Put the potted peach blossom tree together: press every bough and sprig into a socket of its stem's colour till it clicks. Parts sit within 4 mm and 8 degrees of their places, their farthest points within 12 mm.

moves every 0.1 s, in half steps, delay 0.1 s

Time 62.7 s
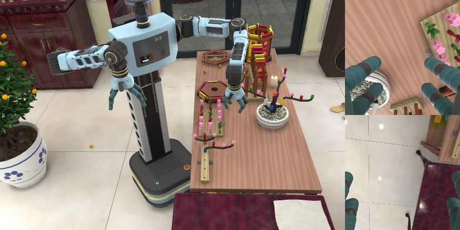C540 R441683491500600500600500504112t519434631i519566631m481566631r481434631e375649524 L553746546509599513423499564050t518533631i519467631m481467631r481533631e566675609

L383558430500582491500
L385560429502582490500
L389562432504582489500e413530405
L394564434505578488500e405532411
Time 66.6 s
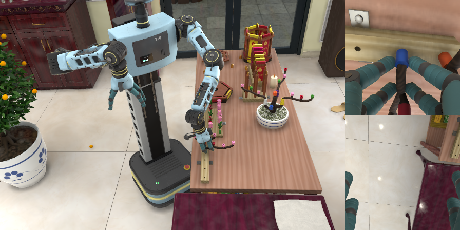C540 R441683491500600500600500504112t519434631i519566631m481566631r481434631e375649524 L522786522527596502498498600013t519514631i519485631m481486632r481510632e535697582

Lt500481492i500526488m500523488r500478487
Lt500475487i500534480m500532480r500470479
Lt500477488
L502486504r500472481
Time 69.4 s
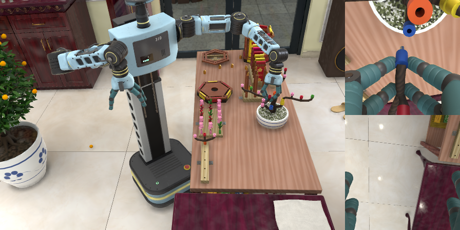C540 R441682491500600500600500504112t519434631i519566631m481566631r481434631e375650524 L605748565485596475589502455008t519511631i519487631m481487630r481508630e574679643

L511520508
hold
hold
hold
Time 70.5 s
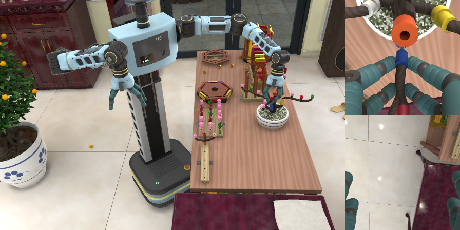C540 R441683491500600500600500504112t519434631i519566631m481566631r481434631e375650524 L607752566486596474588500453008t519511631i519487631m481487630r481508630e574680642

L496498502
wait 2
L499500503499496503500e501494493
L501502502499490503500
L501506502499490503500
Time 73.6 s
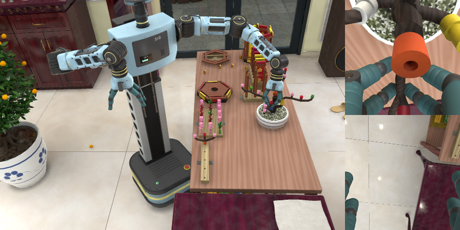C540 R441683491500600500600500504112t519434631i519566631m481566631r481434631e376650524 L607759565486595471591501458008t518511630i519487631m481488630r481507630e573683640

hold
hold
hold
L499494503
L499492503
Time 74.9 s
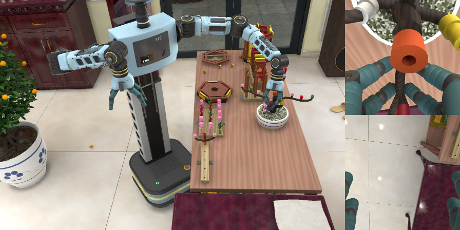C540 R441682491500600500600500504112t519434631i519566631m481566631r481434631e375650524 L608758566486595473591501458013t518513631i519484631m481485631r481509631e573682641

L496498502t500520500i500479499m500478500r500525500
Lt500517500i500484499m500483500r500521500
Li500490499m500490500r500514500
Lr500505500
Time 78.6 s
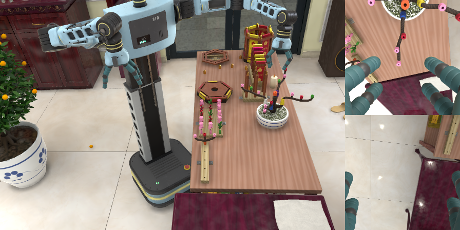C540 R441657491500600500600500504112t519434631i519566631m481566631r481434631e375624524 L610704570486595473591501458050t518533631i519467631m481467631r481533631e573648648

L498498501
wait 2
R497498504 L480488496500496500500
L459484489503488501500
L429492477509468505500
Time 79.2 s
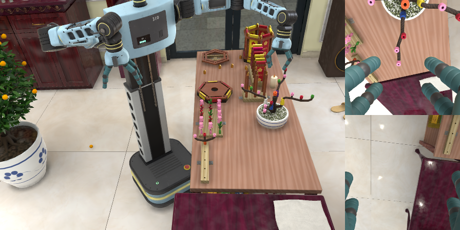C540 R441657491500600500600500504112t519434631i519566631m481566631r481434631e375623524 L610703570486595473591501458050t518533631i519467631m481467631r481533631e573647648

L405510466516446505500
L387528460521426507500
L378540455524412508500
L375548454523402506500e503494452
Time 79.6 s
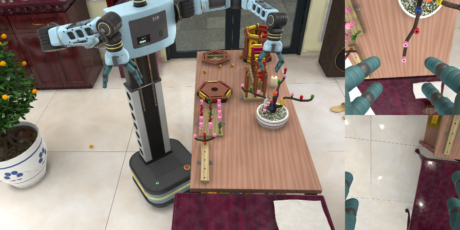C540 R441656492500600500600500504112t519434631i519566631m481566631r481434631e375623524 L597704565490597477598506482050t518533631i519467631m481467631r481533631e573647649

L375552454522398505500
L377556458521396501500
L377560458520396499500
L377562458516394497500
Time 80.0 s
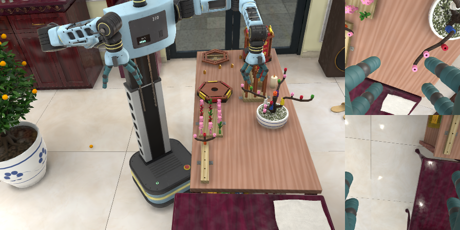C540 R441657491500600500600500504112t519434631i519566631m481566631r481434631e375623524 L575714557499599488590506543050t518533631i519467631m481467631r481533631e574647637

L379562457514394493500e483508388
L380564459511394490500e474510384
L382568460509394487500
L383570462505396484500
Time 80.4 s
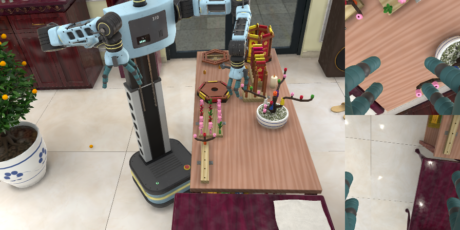C540 R441657491500600500600500504112t519434631i519566631m481566631r481434631e375623524 L556725550507600499551497586050t518533631i519467631m481467631r481533631e570648619

L387574460505396482500
L389578461501396479500
L393584463500396478500e414554384
L399590467497398475500e407558396
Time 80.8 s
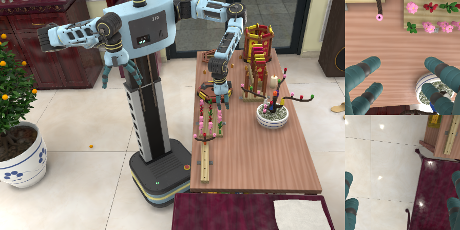C540 R441657491500600500600500504112t519434631i519566631m481566631r481434631e375623524 L541735544514599508503491600050t518533631i519467631m481467631r481533631e563653604

L410594471496404473500
L427594478495420476500
L445588483495438480500
L466574490496460487500
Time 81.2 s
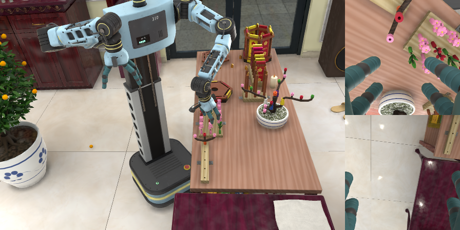C540 R441657491500600500600500504112t519434631i519566631m481566631r481434631e375623524 L524752538522596519447496585050t518533631i519467631m481467631r481533631e545666587

L483558497496478493500
L496536500496490497500
L499520503
hold
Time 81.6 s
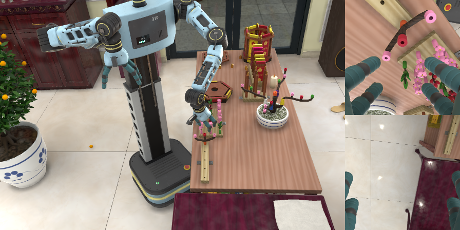C540 R441657491500600500600500504112t519434631i519566631m481566631r481434631e375623524 L521761537524595521436500577050t518533631i519467631m481467631r481533631e540671585

hold
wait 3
L502498504
L504498505
hold
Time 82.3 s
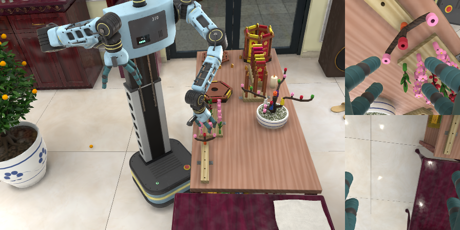C540 R441657491500600500600500504112t519434631i519566631m481566631r481434631e375623524 L521762537524595520436500577050t518533631i519467631m481467631r481533631e540672585

hold
hold
hold
L499516503t500495500i500505500m500505500r500495500
L497532504
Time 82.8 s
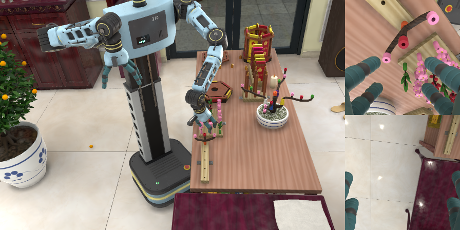C540 R441657491500600500600500504112t519434631i519566631m481566631r481434631e375623524 L522762537524595520436500577050t518533631i519467631m481467631r481533631e540671585

L497546504t500495500m500505500r500495500
L499548503500500500500t500495500i500504500m500505500r500495500
L499542503t500495500i500504500m500505500r500495500
L502532504t500495500i500504500m500505500r500495500
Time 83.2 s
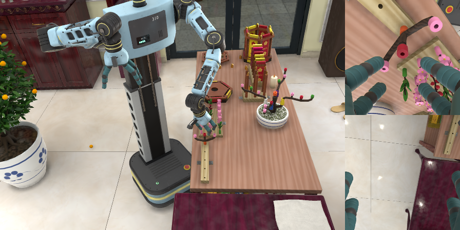C540 R441657491500600500600500504112t519434631i519566631m481566631r481434631e375623524 L521769537524595520436500576039t518527631i519472631m481473631r481527631e536677585

L502520504t500495500i500504500m500505500r500495500
Lt500495500i500504500m500505500r500495500
Lt500495500i500504500m500505500r500495500
Lt500495500i500504500m500505500r500495500
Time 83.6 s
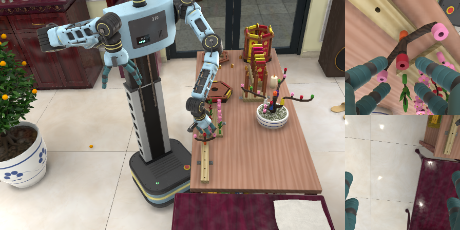C540 R441657491500600500600500504112t519434631i519566631m481566631r481434631e375623524 L521772537524595521436500577030t518521631i519476631m481478631r481522631e534678585

Lt500495500i500504500m500505500r500495500
Lt500495500i500504500m500505500r500495500
Lt500495500i500504500m500505500r500495500
Lt500495500i500498500m500505500r500495500
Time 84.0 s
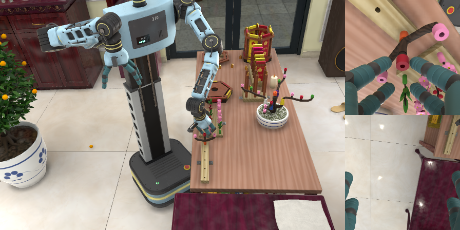C540 R441657491500600500600500504112t519434631i519566631m481566631r481434631e375623524 L521772537524595520436500577018t518515631i519481631m481484631r481516631e534678585

Lt500495500m500505500r500495500
Lt500495500m500505500r500495500
Lt500495500m500505500r500495500
Lt500495500m500505500r500495500
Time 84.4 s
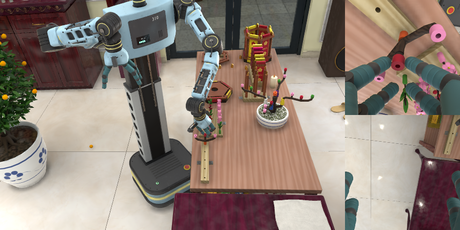C540 R441657491500600500600500504112t519434631i519566631m481566631r481434631e375623524 L521772537524595520436500577015t518509631i519479631m481489631r481511631e534678585

Lt500501500m500505500r500495500
Lt500499499i500501500m500501499r500499499
L501486502t500491495i500514496m500513493r500487493e502488495
L501462502t500482490i500526489m500524485r500476485e514472493
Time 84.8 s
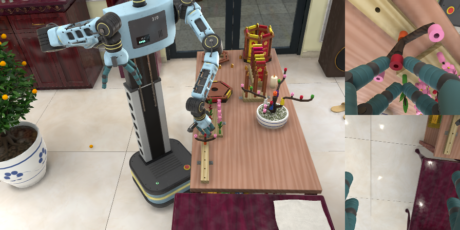C540 R441657491500600500600500504112t519434631i519566631m481566631r481434631e375623524 L521772537524595520436500577014t518508631i519478631m481493631r481507631e534678585

L516436510501506502500t500479488i500532484m500529480r500471480
L545416523499514503500
L573410535500526504500
L598410545498536505500
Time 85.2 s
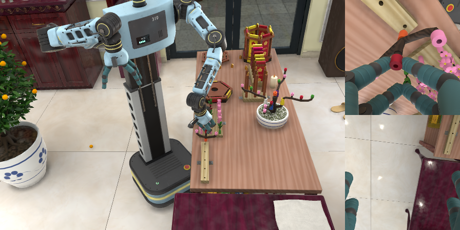C540 R441657491500600500600500504112t519434631i519566631m481566631r481434631e375623524 L524764538524595519438500578007t518504629i519482630m481495630r481505630e540672586

L611416550499542507500
L618422554499546507500e594434587
L620428555500548504500e584432595
L623432556499550503500e572440601
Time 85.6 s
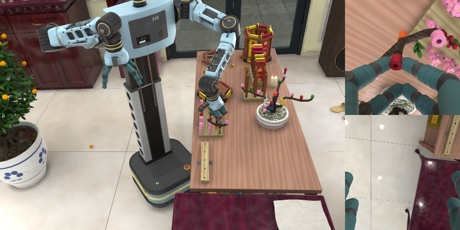C540 R441657491500600500600500504112t519434631i519566631m481566631r481434631e375623524 L540751545524596513456499590007t518504629i519482630m481495630r481505630e558661598

L624434557499550503500e563448605
L624436557499550503500
L625438559500550500500
L626438556500550500500
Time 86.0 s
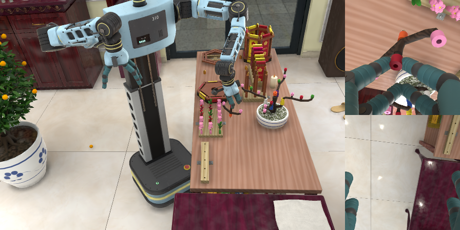C540 R441657491500600500600500504112t519434631i519566631m481566631r481434631e375623524 L560740553525597505483500598007t518504629i519482630m481495630r481505630e569651615

L626440556499548498500
L626442556498548496500
L626444556498550496500
L627446558499550494500e500490591
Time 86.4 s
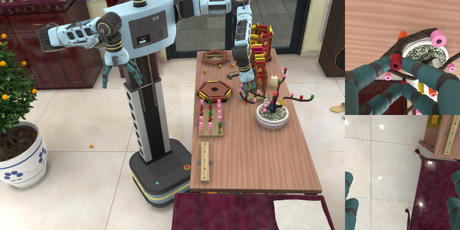C540 R441657491500600500600500504112t519434631i519566631m481566631r481434631e375623524 L580731562525597497510501600007t518504629i519482630m481495630r481505630e573648634

L627448558499550494500
L627452558498548492500
L620462555498544492500
L611474550501534493500t500483490
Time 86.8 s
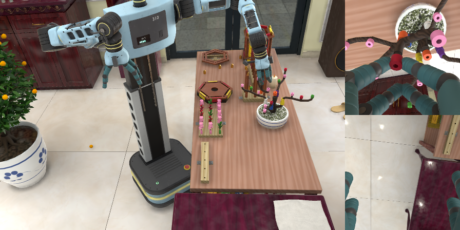C540 R441656491500600500600500504112t519434631i519566631m481566631r481434631e375623524 L601722571525596489537501593007t518504629i519482630m481495630r481505630e573647649

L588492539501524493500
L561512528500514496500
L532520515
hold
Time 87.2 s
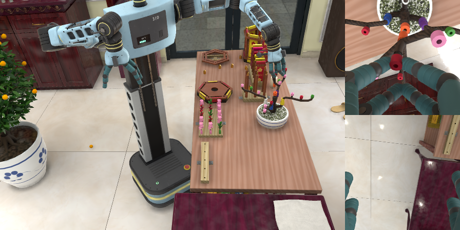C540 R442656491500600500600500504112t519434631i519566631m481566631r481434631e375623524 L617721578526595484552500586007t518504629i519482630m481495630r481505630e572648654

hold
L499500503
hold
hold
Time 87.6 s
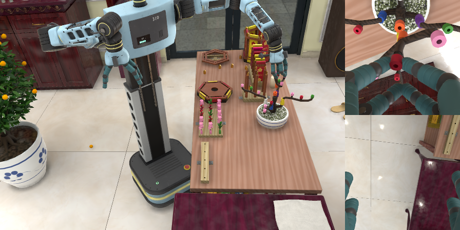C540 R441657491500600500600500504112t519434631i519566631m481566631r481434631e375623524 L619722578526595484552500585007t518504629i519482630m481495630r481505630e572649654

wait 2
L496498500
L493498499
hold
L496498500
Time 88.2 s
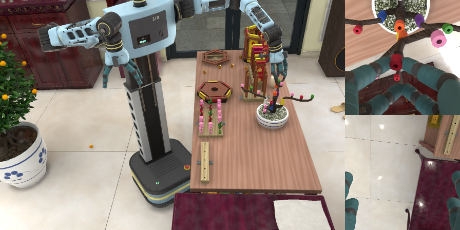C540 R441656491500600500600500504112t519434631i519566631m481566631r481434631e375623524 L619722578526595484552500585007t518504629i519482630m481495630r481505630e572649654

hold
hold
L499500503496492502500
L498500505493484504500
L498500505489478505500
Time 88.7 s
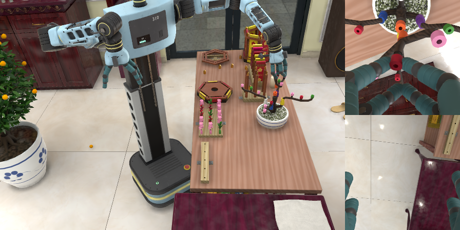C540 R441656491500600500600500504112t519434631i519566631m481566631r481434631e375623524 L618723578526595484551501586007t518504629i519482630m481495630r481505630e572649654

L498502505488476503500
L498504505490482503500
L497508504
L498514501498496501500
